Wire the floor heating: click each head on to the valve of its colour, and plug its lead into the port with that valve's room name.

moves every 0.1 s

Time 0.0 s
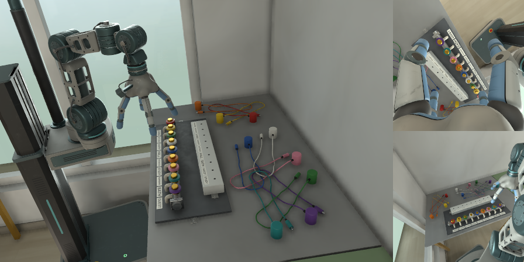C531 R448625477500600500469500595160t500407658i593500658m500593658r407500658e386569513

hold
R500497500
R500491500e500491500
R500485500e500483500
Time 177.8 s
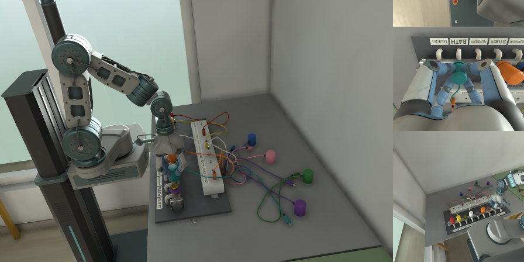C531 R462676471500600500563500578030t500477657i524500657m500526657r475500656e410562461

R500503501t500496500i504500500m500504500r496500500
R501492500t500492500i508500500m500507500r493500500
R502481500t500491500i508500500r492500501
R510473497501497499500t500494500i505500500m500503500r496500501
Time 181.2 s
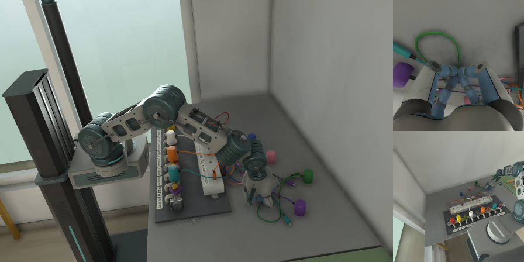C531 R540697450518593533470473592010t500485654i512500653m500513654r488500653e470597440

R500500500t500495503i508500504m500507504r492500505
hold
Ri502500502m500502502r497500502
R500502500t500502501i497500501m500496501r503500501
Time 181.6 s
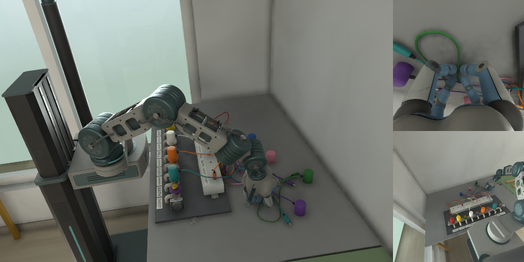C531 R540696451518593533470474592019t500482656i518500657m500520657r480500657e470597440

R500503500t500503501r504500500
R500504500t500503501i497500501m500495500r505500500
Rt500503501i496500501m500494500r505500500
Rt500503501i496500501m500494500r505500500
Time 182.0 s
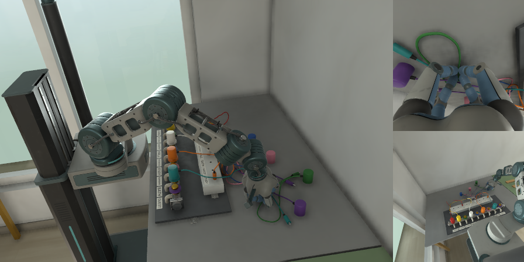C531 R540697450519593533470474592009t500486657i513500657m500514658r485500657e470597439

Rt500504501i496500501m500494500r505500500
Rt500505500i495500500m500494499r505500500
Rt500506500i494500500m500493499r506500500
R498503500t500502499i492500499m500492499r507500499
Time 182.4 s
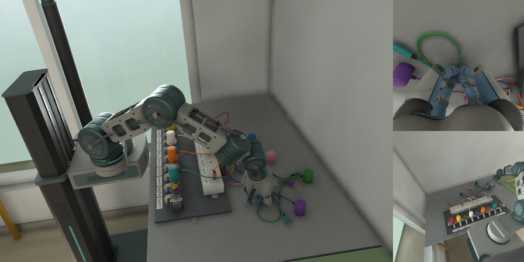C531 R540696450519593532470474592004t500488659i511500659m500511659r488500659e470597439

R496502497i491500498m500491498r508500498
R492499490i496500498m500490497r510500498
R486495483t500507497i491500495m500490494r509500495
R484491479t500511495i485500492m500484491r514500492
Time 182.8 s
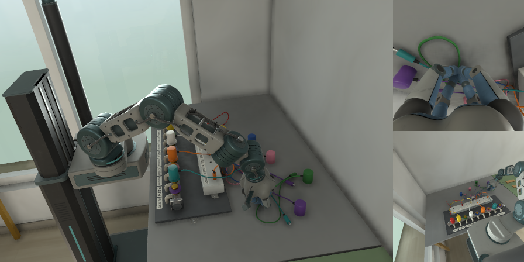C531 R536695446518593533470474592004t500488659i511500660m500511661r490500661e467596437

R484489479t500513494i482500490m500481489r517500489
R483490477t500509496i487500493m500486492r512500493
R481493474m500487493r511500494
R479495472t500508496
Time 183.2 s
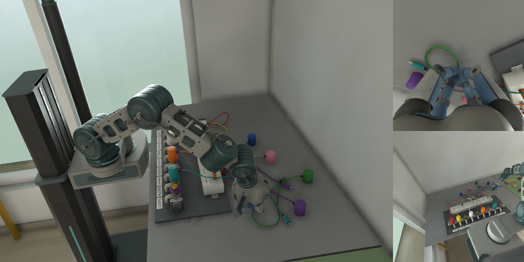C531 R529691436518593533470474592003t500489659i510500660m500510660r490500659e461593433

R478497471
R477499470500500501500
R477500470498500501500i488500494
R478503471495500503500
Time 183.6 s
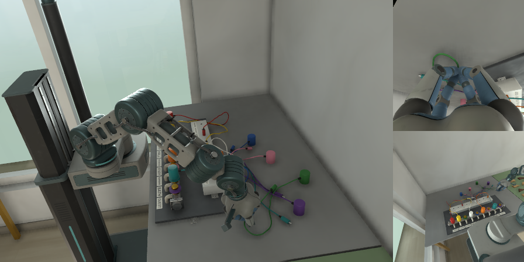C531 R520691423518593532470474592003t500489659i510500660m500510660r490500659e454593427

R480505473492500505500
R482506476490500507500
R482507477489500507500t500509496i486500493m500486493r512500494e495500506
R485506482490500506500t500510495i485500492m500484491r514500492
